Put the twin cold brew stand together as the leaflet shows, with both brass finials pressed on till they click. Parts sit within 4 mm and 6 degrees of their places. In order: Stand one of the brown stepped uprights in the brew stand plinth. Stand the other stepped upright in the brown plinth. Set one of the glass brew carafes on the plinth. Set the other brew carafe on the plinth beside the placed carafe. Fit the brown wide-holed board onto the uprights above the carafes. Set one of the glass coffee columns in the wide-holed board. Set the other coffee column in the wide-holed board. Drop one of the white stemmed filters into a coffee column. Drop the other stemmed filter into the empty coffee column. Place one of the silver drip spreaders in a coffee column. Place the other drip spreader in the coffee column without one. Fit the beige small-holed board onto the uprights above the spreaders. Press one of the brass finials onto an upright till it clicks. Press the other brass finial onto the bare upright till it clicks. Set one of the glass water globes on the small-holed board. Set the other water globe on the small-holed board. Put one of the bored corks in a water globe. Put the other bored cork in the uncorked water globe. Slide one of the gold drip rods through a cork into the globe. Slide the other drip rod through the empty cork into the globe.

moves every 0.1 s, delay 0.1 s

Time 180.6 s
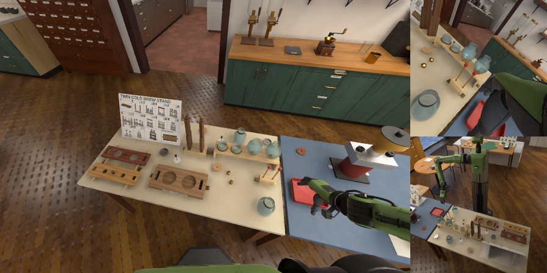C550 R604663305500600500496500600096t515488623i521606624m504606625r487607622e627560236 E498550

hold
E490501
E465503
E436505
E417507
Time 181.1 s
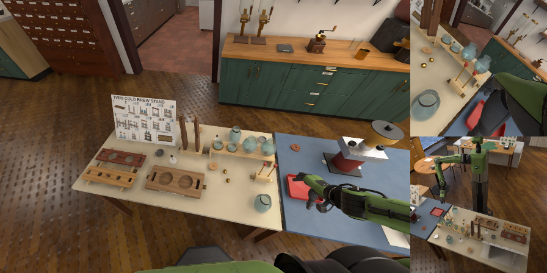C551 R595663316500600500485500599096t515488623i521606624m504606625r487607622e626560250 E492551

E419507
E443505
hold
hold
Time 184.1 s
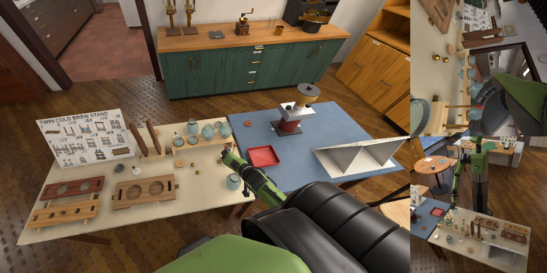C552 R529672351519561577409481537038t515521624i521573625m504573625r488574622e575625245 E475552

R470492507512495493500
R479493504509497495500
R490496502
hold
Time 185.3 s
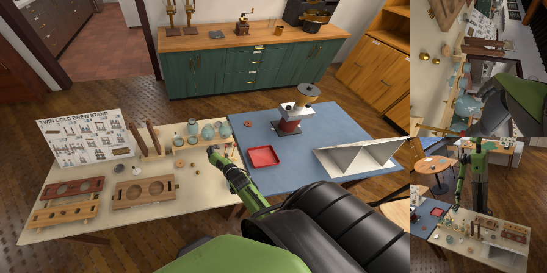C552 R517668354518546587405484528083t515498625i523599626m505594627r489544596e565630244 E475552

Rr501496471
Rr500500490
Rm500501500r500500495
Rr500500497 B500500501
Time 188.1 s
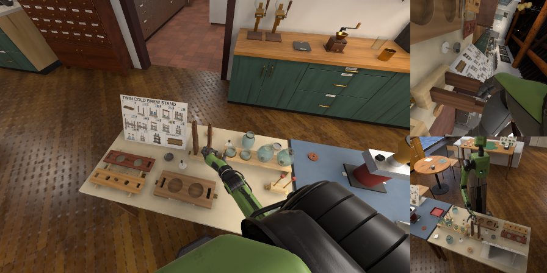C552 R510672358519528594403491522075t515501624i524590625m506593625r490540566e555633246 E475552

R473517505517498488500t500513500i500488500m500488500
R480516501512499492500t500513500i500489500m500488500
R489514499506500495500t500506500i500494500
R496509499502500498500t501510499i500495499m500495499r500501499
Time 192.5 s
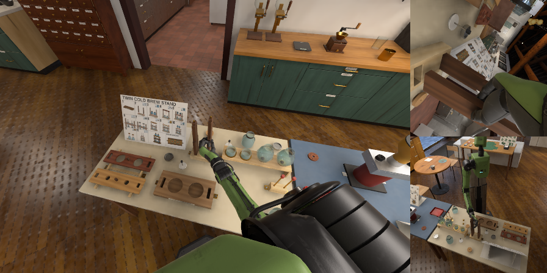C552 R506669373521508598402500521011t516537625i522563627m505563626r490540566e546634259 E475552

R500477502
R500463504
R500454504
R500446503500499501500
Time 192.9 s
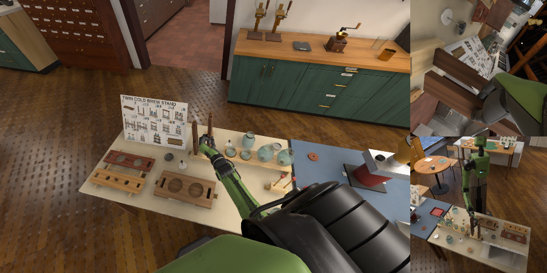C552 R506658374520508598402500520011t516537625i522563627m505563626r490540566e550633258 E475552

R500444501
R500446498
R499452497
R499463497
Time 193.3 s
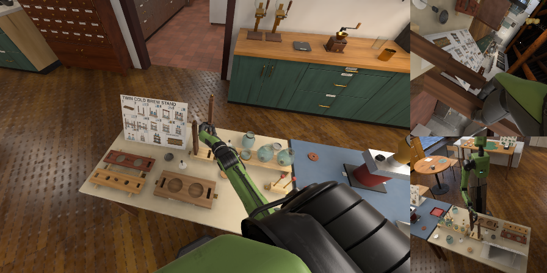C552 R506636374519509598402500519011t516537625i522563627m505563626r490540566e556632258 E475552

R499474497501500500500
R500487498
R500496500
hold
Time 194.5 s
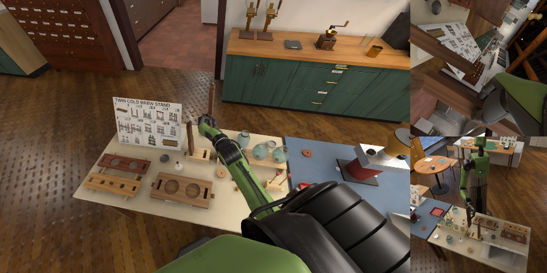C552 R506627373519508598402500519011t516537625i522563627m505563626r490540566e558632258 E475552

R501499500 B500500446
B500500440
B500500434
B500500429
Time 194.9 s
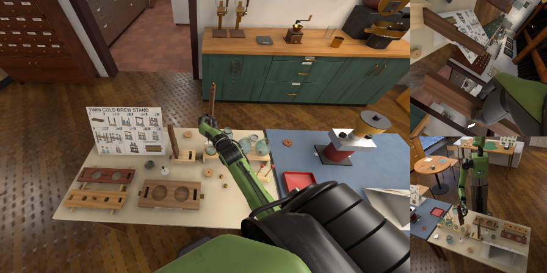C552 R506627373519508598402500519011t516537625i522563627m505563626r490540566e559632258 E475552

B500500424
B500500421
R501500500 B500500418
B500500416
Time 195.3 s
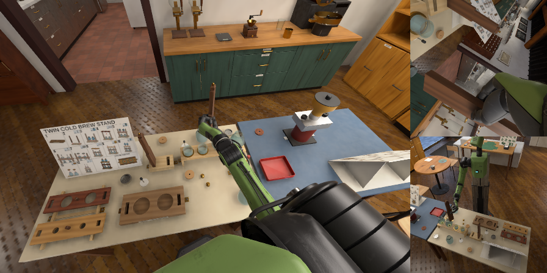C552 R506627373519508598402500519011t516537625i522563627m505563626r490540566e559632258 E475552

B500500414
B500500414
B500500415
B500500418
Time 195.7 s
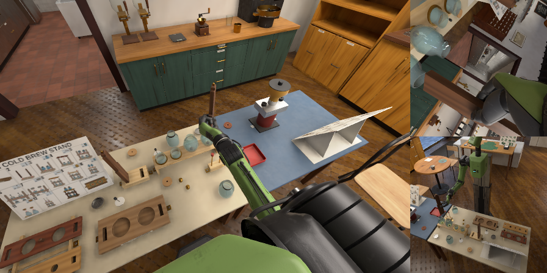C552 R507627373519508598402500519011t516537625i522563627m505563626r490540566e559631258 E475552

B500500421
R499499500 B500500423
B499500428
B499500433
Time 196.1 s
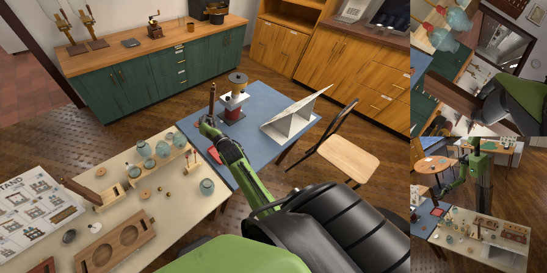C552 R507627373519508598402500519011t516537625i522563627m505563626r490540566e559631258 E475552

R499499499 B500500440
B500500447
B500500454
B500500462
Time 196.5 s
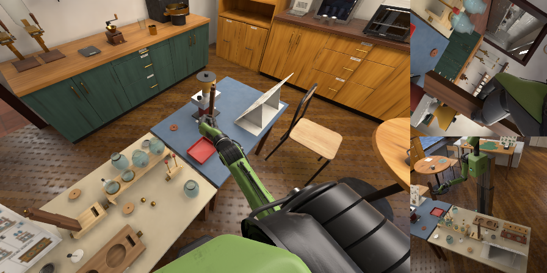C552 R507627372519508598402500519011t516537625i522563627m505563626r490540566e559631258 E475552

R498499500 B500500469
B500500478
B500500487
B499500496
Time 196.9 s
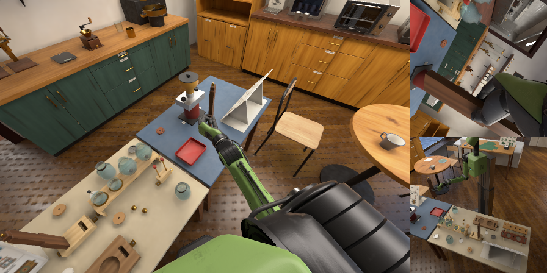C552 R506627373519508598402500519011t516537625i522563627m505563626r490540566e557632259 E475552

R499500500 B492500500
B480500501
B467500500
B456500499
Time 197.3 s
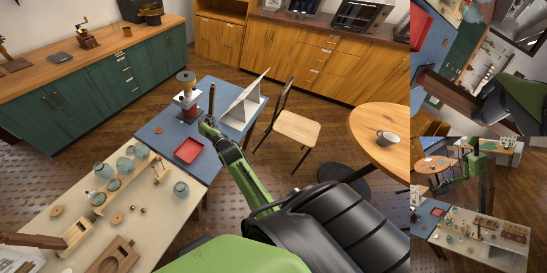C552 R506627372519509598402500519011t516537625i522563627m505563626r490540566e559632256 E475552

B446500499
B439500499
B435500500
B433500500
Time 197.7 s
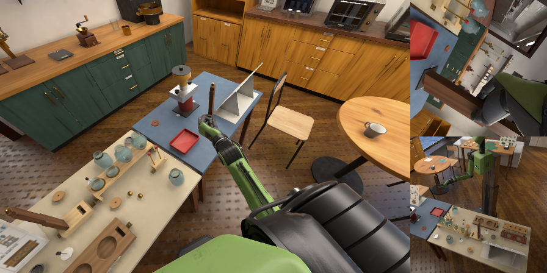C552 R506627372519508598402500519011t516537625i522563627m505563626r490540566e559632256 E475552

B434500500
B438500499
B445500499
B453500500
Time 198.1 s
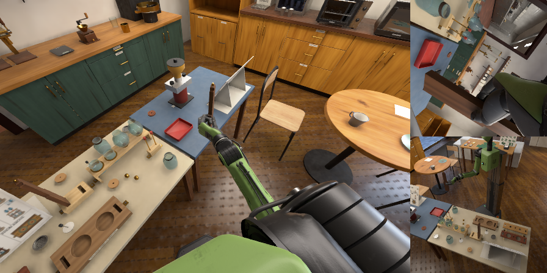C552 R506627373519508598402499519011t516537625i522563627m505563626r490540566e558632257 E475552

B463500500
B476500500
B489500500
B497500504
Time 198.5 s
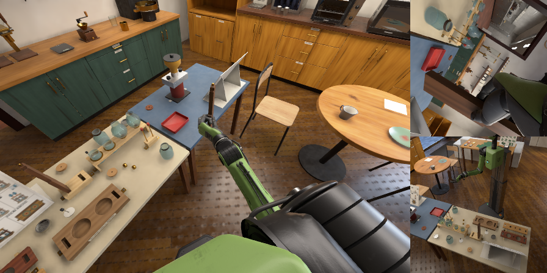C552 R506626373519508598402499519011t516537625i522563627m505563626r490540566e557632260 E475552

B500500510
B501500519
B501500528
R499498499 B500500537
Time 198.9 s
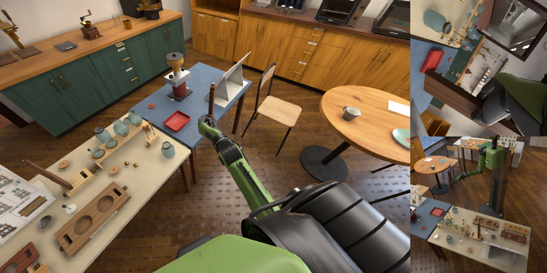C552 R506627372519508598402500519011t516537625i522563627m505563626r490540566e557632260 E475552

R498499500 B500500544
B500500551
R499500500 B500500558
R499500500 B500500564
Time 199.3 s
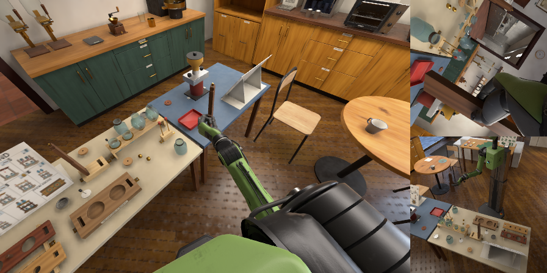C552 R506627373519508598402500519011t516537625i522563627m505563626r490540566e556632260 E475552

B500500570
B500500574
B500500578
R499499499 B500500581
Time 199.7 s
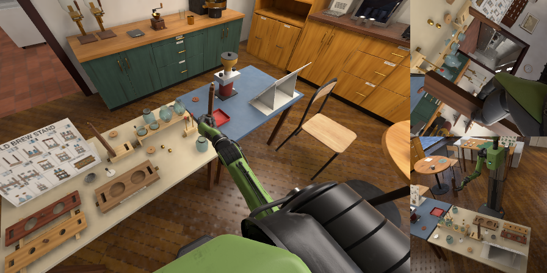C552 R506627373519508598402500519011t516537625i522563627m505563626r490540566e555632261 E475552

B500500585
B500500586
B500500586
B500500585
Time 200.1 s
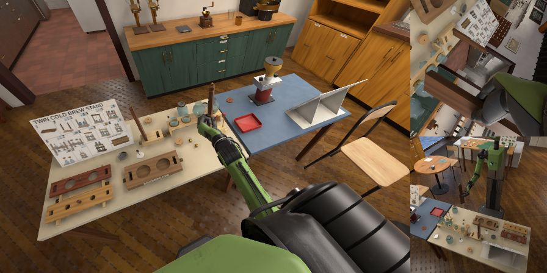C552 R505627373519508598402500519011t516537625i522563627m505563626r490540566e555632261 E475552

B500500584
R500500499 B500500583
B500500580
B500500575
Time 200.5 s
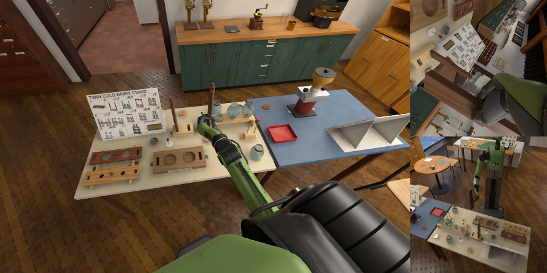C552 R505627373519508598402500519011t516537625i522563627m505563626r490540566e555632260 E475552

B500500570
B500500565
B500500559
B500500552
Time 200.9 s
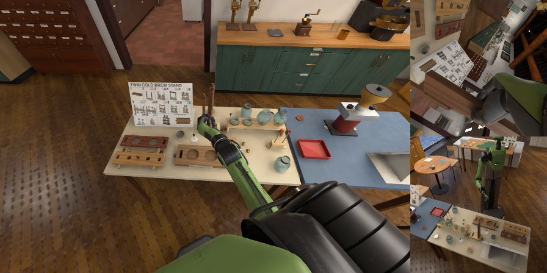C552 R505627373519508598402500519011t516537625i522563627m505563626r490540566e555632260 E475552

R501499500 B500500544
B500500536
B500500529
R501500499 B500500521
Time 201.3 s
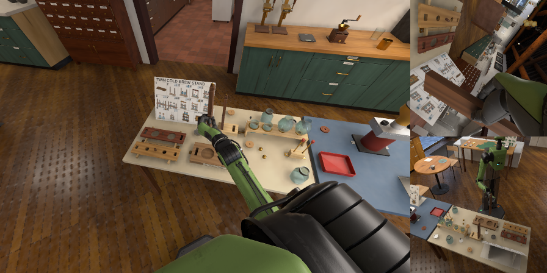C552 R506627373519508598402500519011t516537625i522563627m505563626r490540566e556632260 E475552

R501500499 B500500512
R502500499
hold
hold
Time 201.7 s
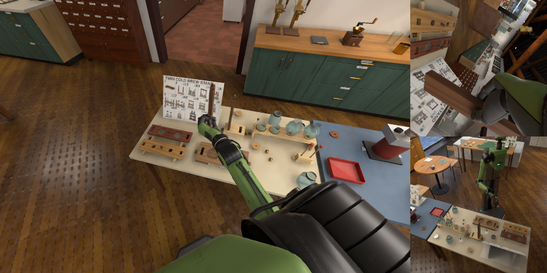C552 R506627373519508598402500519011t516537625i522563627m505563626r490540566e557632259 E475552

hold
R499499500
hold
hold
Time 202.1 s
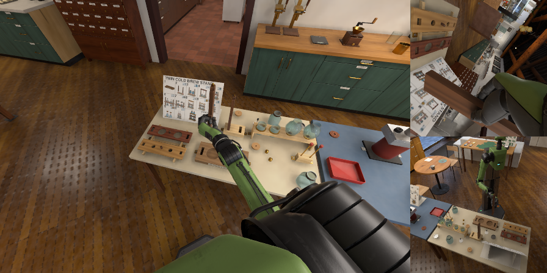C552 R506627373519508598402500519011t516537625i522563627m505563626r490540566e557632259 E475552

hold
R498509504
R497521509500501500500
R494535513
R491545514499501499500
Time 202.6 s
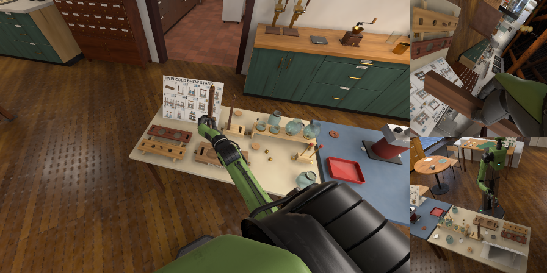C552 R505632375520508598402500520011t516537625i522563627m505563626r490540566e553632260 E475552

R489551513499501499500
R487554509
R485553503
R485549499499500499500
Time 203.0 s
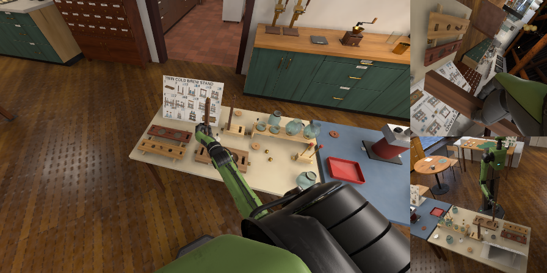C552 R500657380521508597402501521011t516537625i522563627m505562626r490540566e542633264 E475552

R488540497
R491530496
R494521496499500500500
R496516497
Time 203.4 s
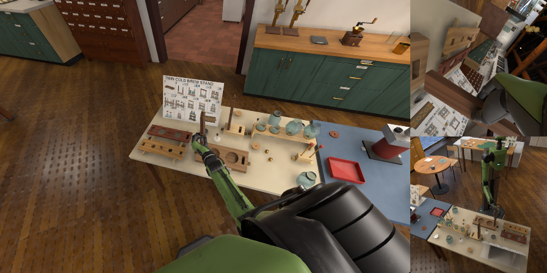C552 R496670379521509597402502521011t516537625i522563627m505562626r490540566e536633267 E475552

R498509499
hold
hold
hold
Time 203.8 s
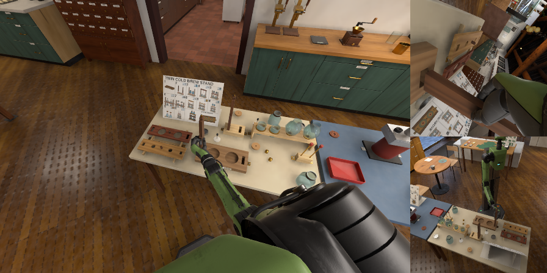C552 R495674379522510597402502521011t516537625i522563627m505562626r490540566e535633268 E475552

hold
R500503500499500500500
R501506501
R500508501
R500508500
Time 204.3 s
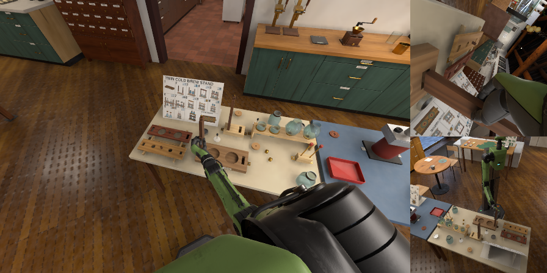C552 R495675379522510597402502522011t516537625i522563627m505562626r490540566e535633269 E475552

hold
hold
hold
R500504500
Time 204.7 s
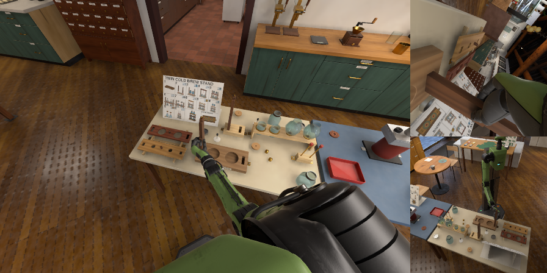C552 R495677379522510597402502522011t516537625i522563627m505563626r490540566e534632269 E475552

R500507499
R500508499
R499506500
R499503500
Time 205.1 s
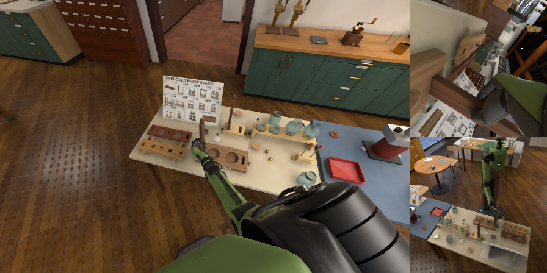C552 R495680379522510597402502522011t516537625i522563627m505563626r490540566e533632271 E475552

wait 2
R500500500t498502499i500495499m500499500
Rt499500500i500499500m500499500
R500500500t500499500i500502500m500501500
Rt500499500i499503500m500503500
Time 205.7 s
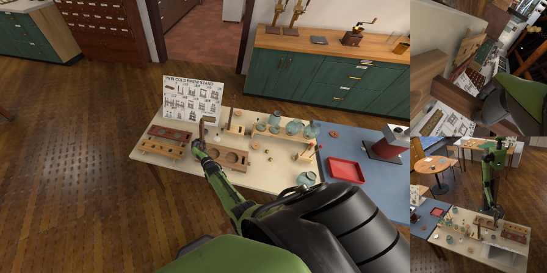C552 R495680379522510597402502522014t516535626i522564627m504563626r490540566e533632272 E475552

Rt500497499i499504499m500504499
Rt500490499i500506499m500508499
Rt499484499i501511499m501514500
Ri502508499m501510500
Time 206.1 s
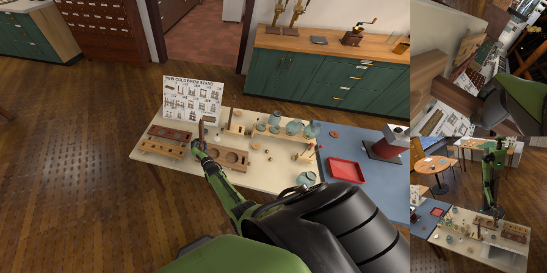C552 R495680379522510597402502522031t516526625i522571626m505572626r490540566e533632272 E475552

Rt499493500i502504499m501503500
Rm501497500
Rm501497500
hold
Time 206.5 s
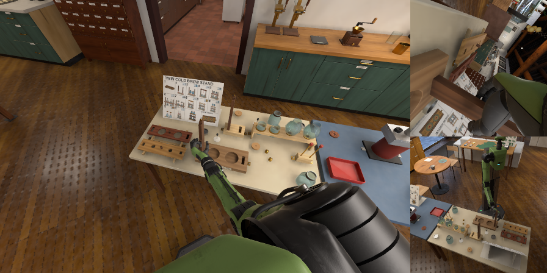C552 R495680379522510597402502522041t515519625i524575625m506574626r490540566e533632271 E475552

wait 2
R499499496i500499500
R497497488
R495493477500499501500
R494489466500499503500
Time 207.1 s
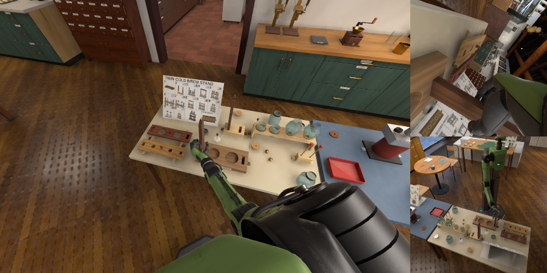C552 R494680376521511597402502521040t515519625i523574625m506574626r490540566e534633265 E475552

R506483466501500505500
R527474476504499508500
R542466493505498507500
R547463509504497504500
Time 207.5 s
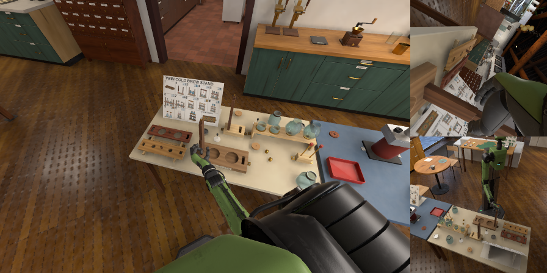C552 R501671364519510598402493520040t515519625i523574625m506574626r490540566e546634252 E475552

R544460521504496500500
R539459525503496498500
R535456526503496497500
R534454525503495497500
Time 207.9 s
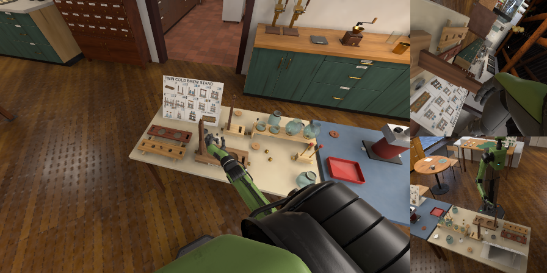C552 R518654372514506599401492515040t515519625i523574625m506574626r490540566e567629258 E475552

R534456524502495497500
R535460523500495497500
R531467520498497497500
R522476515497499497500
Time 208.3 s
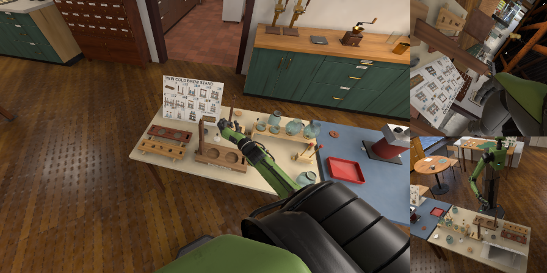C552 R534634382507505600400497507040t515519625i523574625m506574626r490540566e587616269 E475552

R512485509
R504494504500500499500
hold
hold
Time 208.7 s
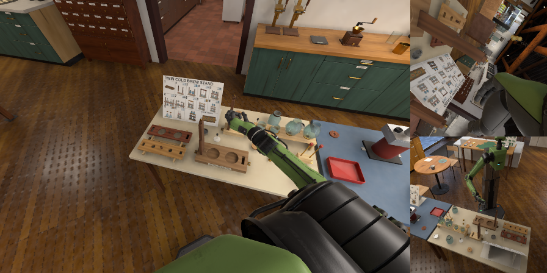C552 R538630385506506600400499507040t515519625i523574625m506574626r490540566e591611272 E475552

hold
R500500500 B501500500
B510500502
B525500506
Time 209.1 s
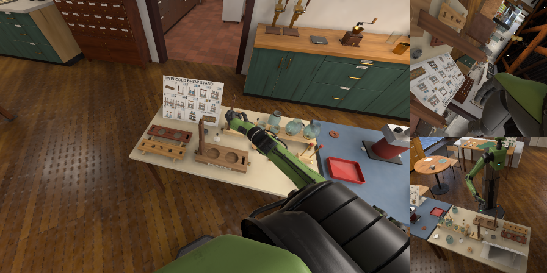C552 R538630385507506600400499507040t515519625i523574625m506574626r490540566e591612273 E475552

B540500510
B547501512
B545501512
B533500508
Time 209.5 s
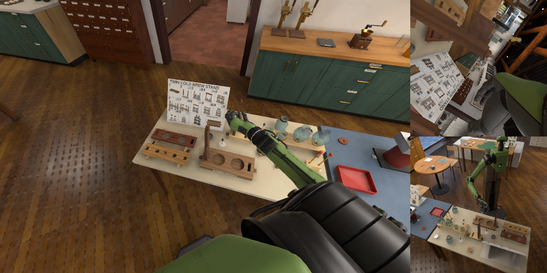C552 R538631385507506600400499507040t515519625i523574625m506574626r490540566e590611273 E475552

B516500502
hold
hold
hold
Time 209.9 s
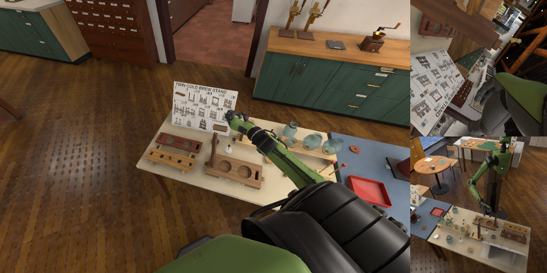C552 R538630385507506600400499507040t515519625i523574625m506574626r490540566e591612272 E475552

hold
hold
hold
hold
